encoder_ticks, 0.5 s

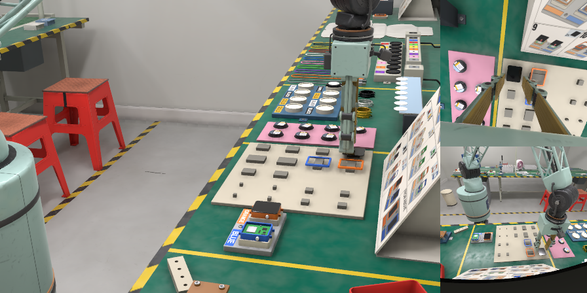R joints 51 49 93 0 38 39, 565 -650 852, 0 0 -100, -100 0 0, 54. Torso joints 113. Camera -788 -753 1371, 89 28 -37, 28 -96 -4
2623,2605,3107,2047,2484,2497,54,113

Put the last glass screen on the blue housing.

2624,2611,3111,2049,2471,2495,54,113
